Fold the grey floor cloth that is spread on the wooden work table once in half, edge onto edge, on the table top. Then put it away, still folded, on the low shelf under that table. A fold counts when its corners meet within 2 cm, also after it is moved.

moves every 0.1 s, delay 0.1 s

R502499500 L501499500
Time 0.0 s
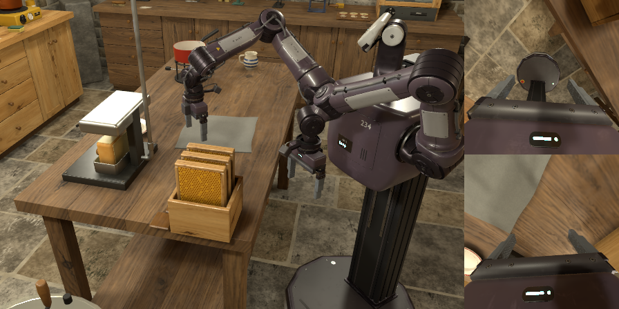C533 R471689583500600500551500414110e537601617 L556688501500600500449500586110e609583453

R501498500
R501495500e498496498 L502496500e499497500
R502491500e498492499 L502492499e499492500
R502487499e498488499 L501488499e498488501
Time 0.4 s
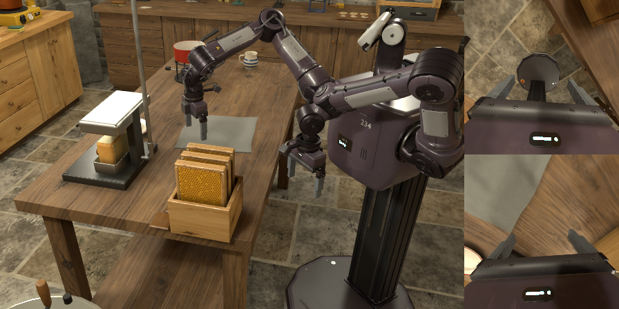C533 R471687583500600500551500414110e537601617 L556687501500600500449500586110e609583453

R502484499e498485498 L501485500e498485501
R501481500e498482498 L502481500e498482501
R501478500e498480498 L502478500e499480500
R502475500e499479498 L501475500e501479500
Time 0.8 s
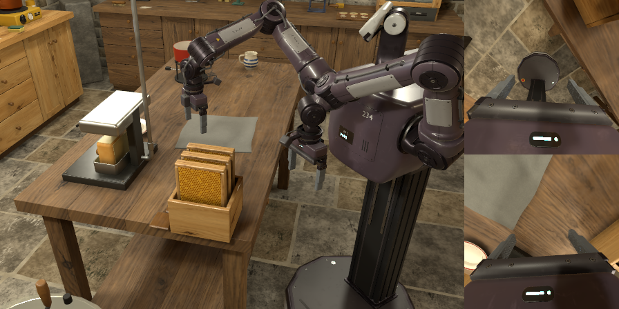C533 R471680583500600500551500414110e537594617 L556679501500600500449500586110e609576453

R502475500e500479498 L501475500e501480501
R501478499e499480498 L502478499e499481501
R501480499e498481498 L502481499e498481501
R501480500e498481498 L501481500e498481501
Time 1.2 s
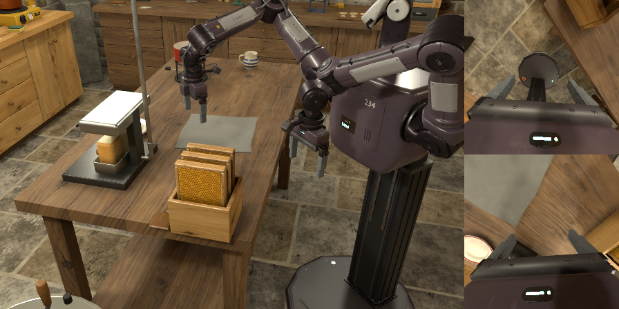C533 R471669583500600500551500414110e537582617 L556668501500600500449500586110e610565453

R502479500e499480498 L501480500e498481501
R502480500e498481499 L502481500e498481501
R502480499e498481499 L502480500e498481501
R502480499e498481498 L502481499e498481501
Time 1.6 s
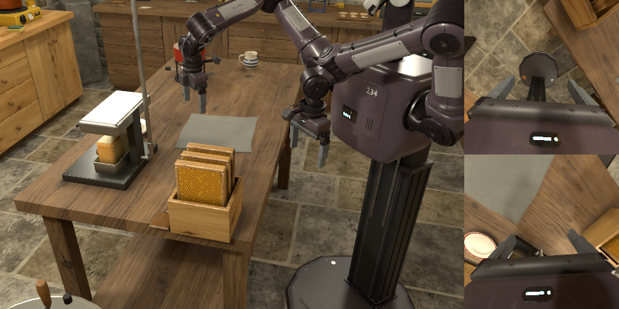C533 R471660583500600500551500414110e537574617 L556659501500600500449500586110e610556453

R502480500e498481498 L501481499e498481500
R502479500e498480498 L501480500e498481501
R501479500e498480498 L502479500e498481501
R501480500e498481498 L502480500e498481501
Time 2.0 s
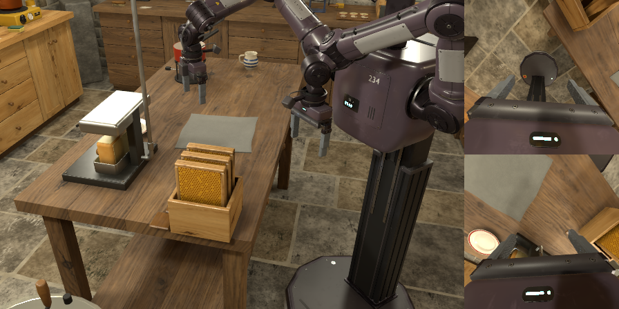C533 R471651583500600500551500414110e537565617 L556650501500600500449500586110e610547453

R502481500e498481499 L502481500e498481501
R502479499e498480498 L502480499e498480501
R502478499e498480498 L502480499e498480501
R502480500e498481498 L501480500e498481501
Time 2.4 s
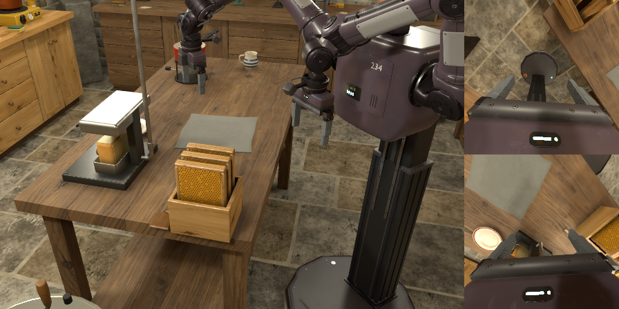C533 R471643583500600500551500414110e537558617 L556643501500600500449500586110e610540453

R502481500e498482498 L501481500e497482501
R501479500e498481498 L502480500e498481501
R501479499e498481498 L502480500e498480501
R502479499e498480498 L502480499e498480501
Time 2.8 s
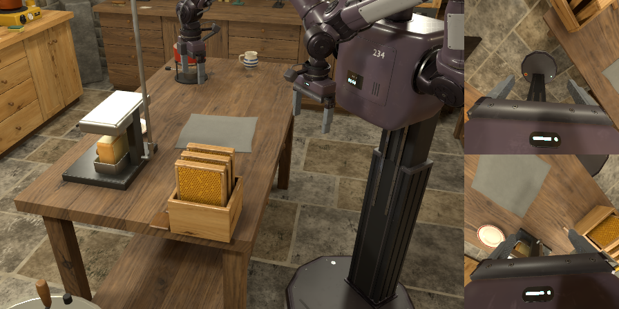C533 R470634583500600500551500414110e537549617 L556634501500600500449500586110e610532453

R502479500e498480498 L502480499e498480501
R502479500e498480498 L502479500e498480501
R502478500e498480498 L501478500e498480501
R502479500e498480498 L501480500e498481501
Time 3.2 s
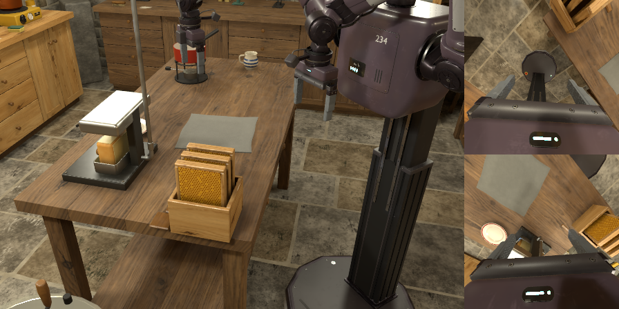C533 R471626583500600500551500414110e537540617 L556625501500600500449500586110e610522453

R502480499e498481498 L502481499e498481501
R502480499e498481498 L502481499e498481500
R502480500e498481498 L502480500e498481500
R502480500e498481498 L502480500e498481501
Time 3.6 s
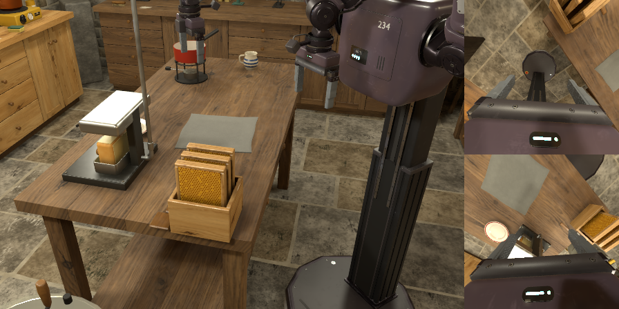C533 R471616583500600500551500414110e537529617 L556615501500600500449500586110e610512453

R502480500e498481498 L502480500e498481501
R502482499e497481498 L502482499e497481501
R502485499e496482499 L502486499e494482501
R502489500e497488499 L502490500e495487501
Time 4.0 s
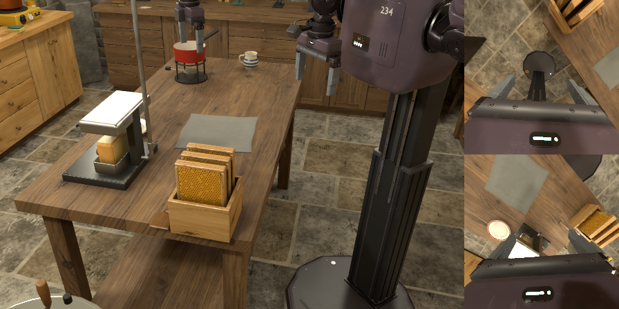C533 R471609583500600500551500414110e537523617 L556608501500600500449500586110e610505453

R501493500e498494498 L501493500e497494501
R502496500 Le499498501
hold
hold
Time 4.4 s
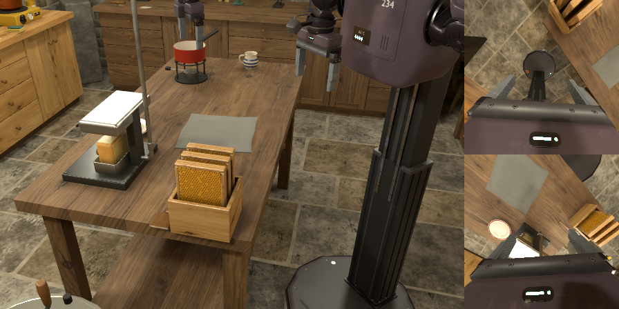C533 R471607583500600500551500414110e537519617 L556606501500600500449500586110e609501453

hold
R501499500
R501500499500498501500
R500502499499495501500
R499505499498493501500e496508504
R498507498497491501500e494512506
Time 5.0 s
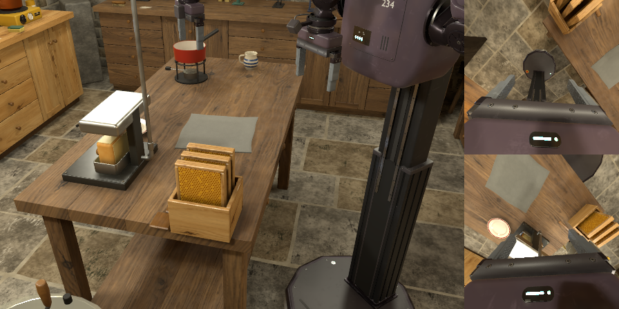C533 R470608583499600499556499417110e536521618 L556606501500600500449500586110e609501453

R498508498497489502500e494512507
R497510497497487503500e495513508
R497512496497484503500e495516509
R496514496496483504500e495519510
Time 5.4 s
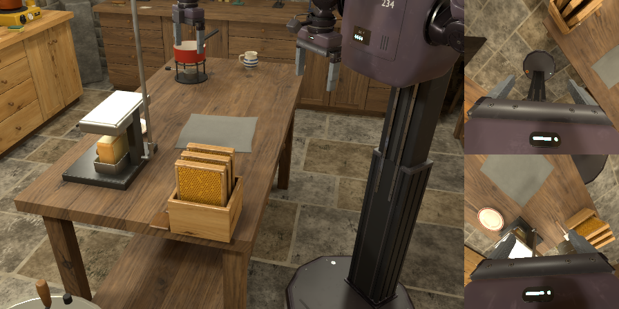C533 R468612582497600494568498426110e535525622 L556606501500600500449500586110e609501453

R494514496496482505500e496521512
R494515497496480506500e496524512
R494517497496479507500e497526513
R494518497496479508500e498528513
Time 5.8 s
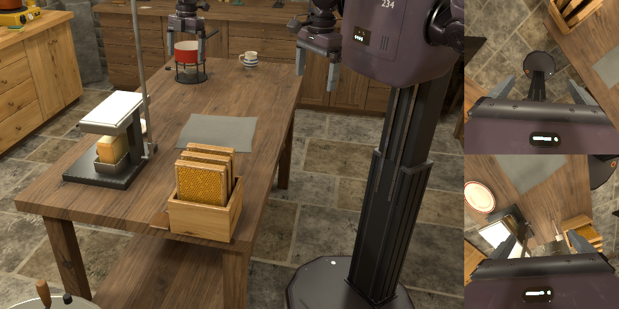C533 R465620580492599486588500453110e533538629 L556606501500600500449500586110e609501453

R493519497497478509500e499531513
R493520498497477510500e501531512
R494520499498478511500e503533512
R494520501499478512500e505536512
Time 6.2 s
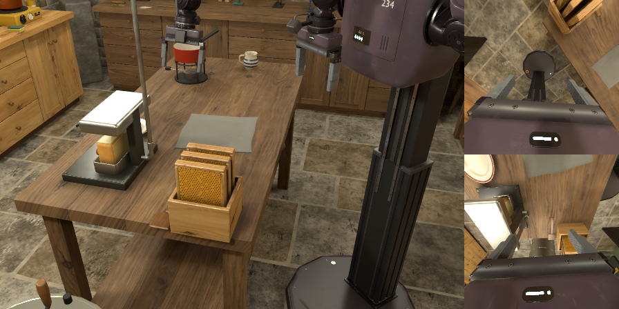C533 R461628579486597478598509481110e534548634 L556606501500600500449500586110e609501453

R495522502500478513500e507535510
R496523504501479513500e510535509
R497522506502480513500e510536507
R498523508504480514500e513535506
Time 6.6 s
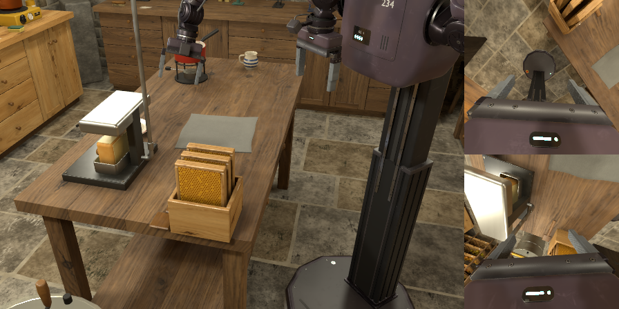C533 R458638580477593471595528513110e537566639 L556606501500600500449500586110e609501453

R500525510505481514500e515536504
R502526512506482513500e519537503
R503526514508483512500e519536500
R505527517509485511500e520535498
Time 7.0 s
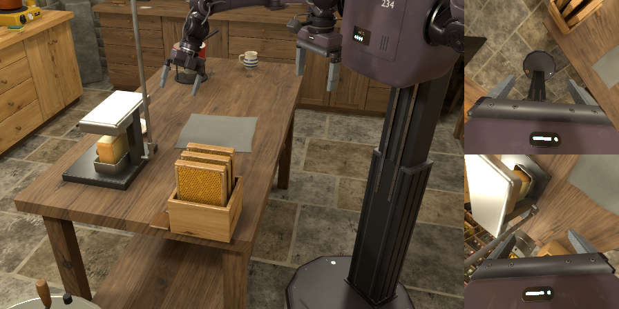C533 R457650585467589469580544542110e545583641 L556606501500600500449500586110e609501453

R506527518510486510500e523535496
R510528521511487509500e525534494
R513528522511488508500e526531493
R516529524512489506500e526529492
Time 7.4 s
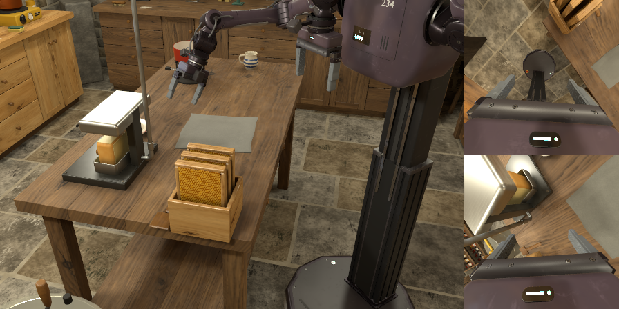C533 R459663593460588474561547564110e556599639 L556606501500600500449500586110e609501453

R519529525513490504500e526527490
R522529524513490502500e526525488
R524529523512490500500e525522487
R527528523512491499500e525520487
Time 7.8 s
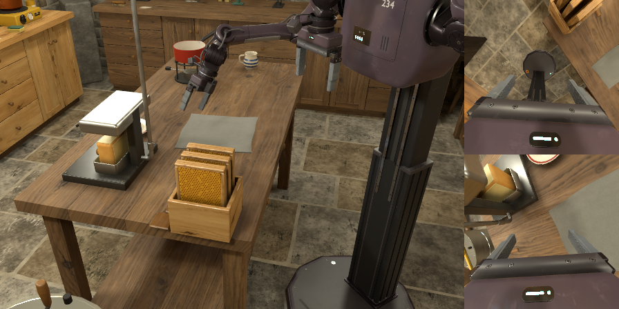C533 R468678606458590485544534583110e571613634 L556606501500600500449500586110e609501453

R529527522511492498500e525518486
R530525520510492497500e523515486
R530523518510493496500e520512487
R530521516509493495500e518511488
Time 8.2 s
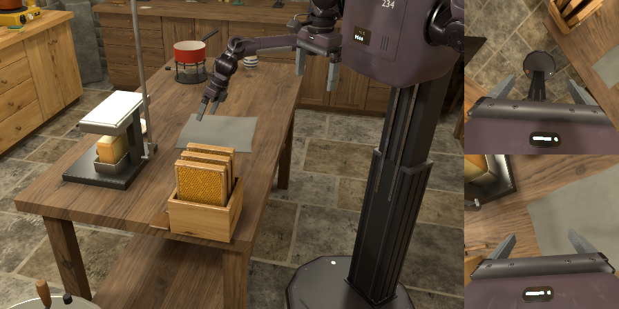C533 R479689614462592494535520591110e580619629 L556606501500600500449500586110e609501453

R528518514507493495500e516509488
R527516511506494495500e514507489
R524513510505496495500e513506490
R521511508504496496500e510505492
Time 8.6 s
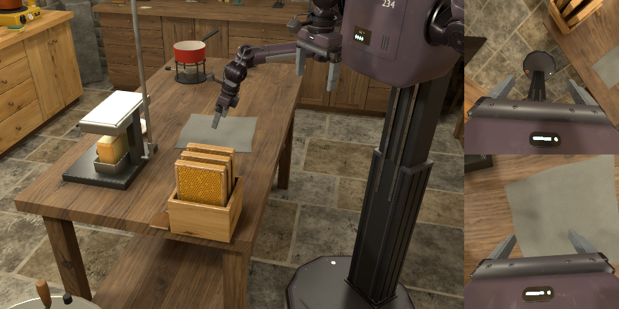C533 R492699621471596502526506596110e590623623 L556606501500600500449500586110e609501453

R518509505503497497500e508504494
R514506504503498497500e506503495
R509503502502498498500e502502496
R504501501
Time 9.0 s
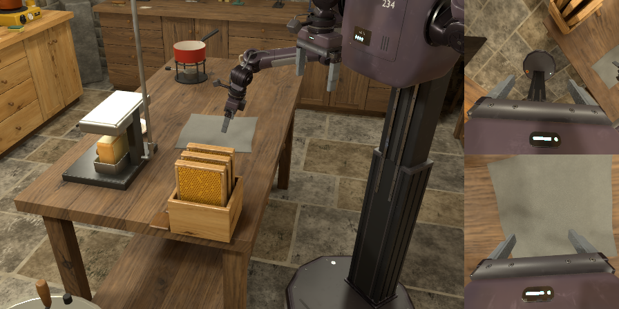C533 R499702624475597505522501598110e593625621 L556606501500600500449500586110e609501453

hold
hold
hold
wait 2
R502498499
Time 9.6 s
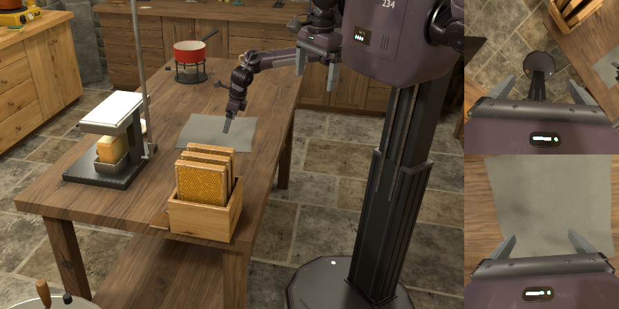C533 R499703624476597505521500598110e593625621 L556606501500600500449500586110e609501453

R503497499
hold
hold
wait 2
L501501500
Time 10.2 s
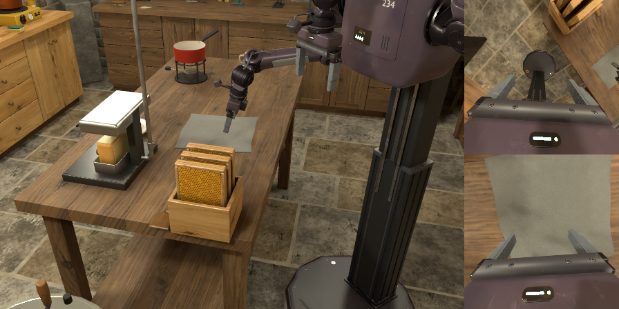C533 R500702624476597505521500598110e594625621 L556606501500600500449500586110e609501453

L500503502501498499500
L499505504503497498500
L498508506504496497500
L497511508504494496500
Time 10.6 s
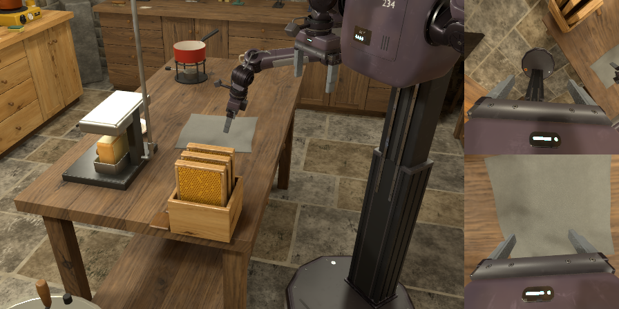C533 R500702624476597505521500598110e594625621 L555608503503600504445499584110e605503452

L497513510504493496500e482509502
L496515512505493495500e481511502
L496519514506492494500e477515501
L495522515507490493500e475519500
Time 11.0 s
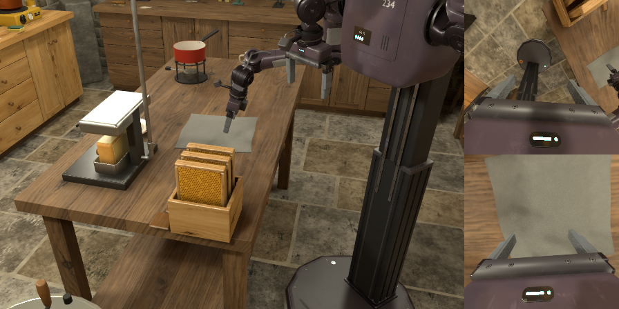C533 R500702624476597505521500598110e594624621 L552616508511599512436498577110e596509453

L495524517507488492500e473522501
L495527519507488491500e471526501
L496529521506488490500e471529502
L497532523506487489500e471533504
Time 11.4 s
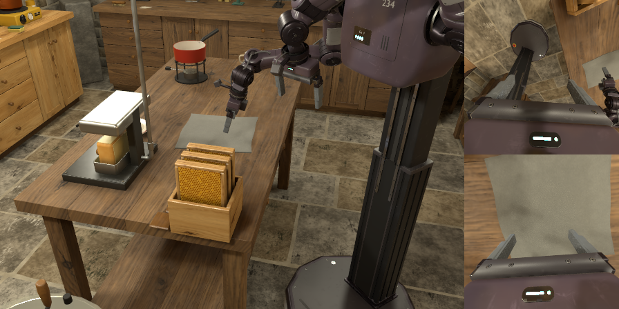C533 R500702624476597505521500598110e594624621 L550626515520595523424500565110e587516453

L499535525506486489500e472536505
L501537527506485488500e473539506
L504539529506485487500e475543508
L506540532506485487500e477547510
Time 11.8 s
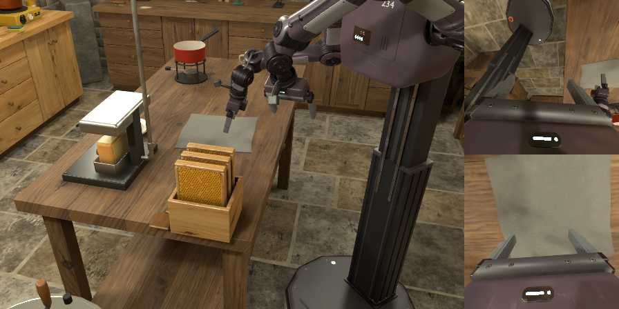C533 R500702624476597505521500598110e594624621 L549643527531588537413511547110e575532455

L509539536505485486500e480548512
L511536540505483486500e485548511
L513533544506481486500e490551510
L512526549506478485500e493550508
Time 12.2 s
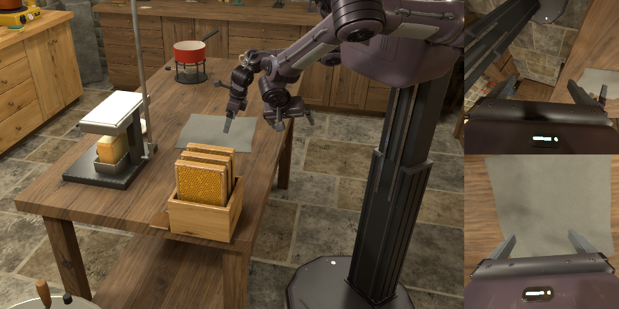C533 R500702624476597505521500598110e594625621 L552660544538576553408528526110e566553460

L510518553506473483500e498549506
L505509555506467481500e503550501
L498500553507463478500e509551495
L489493547507459475500e514551492
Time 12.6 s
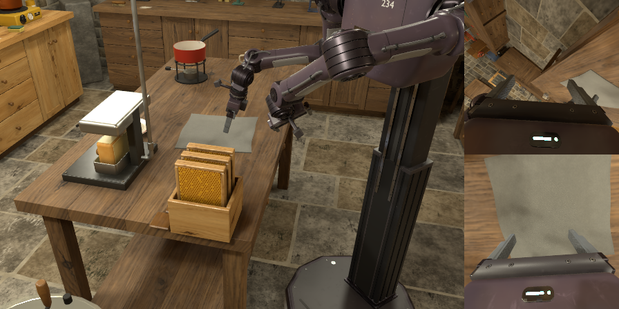C533 R500702624476597505521500598110e594625621 L554667571527557578420558485110e566581461

L481489538507456471500e518549491
L475489528508455468500e522547491
L472492517509455466500e525545493
L472497507510456464500e528543495
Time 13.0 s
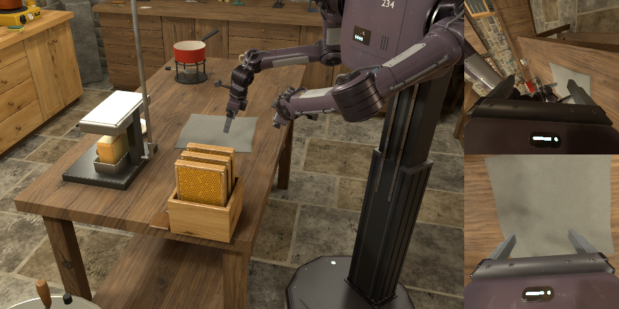C533 R500702624476597505521500598110e594624621 L544663585493542590479588457110e576602458

L472503497510457463500e530540496
L474510488510458463500e531537498
L479515482511460464500e532533500
L485521477511462465500e533530501
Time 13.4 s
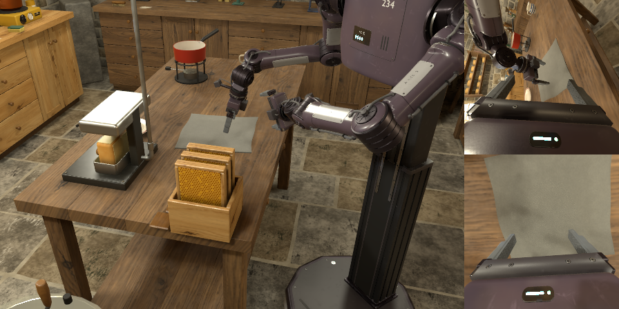C533 R500702624476597505521500598110e594625621 L533667582463541583545586477110e586615457

L490525473511464467500e533526503
L495528472510465469500e532523504
L500528472509467471500e529520505
L504528473508470474500e526516506
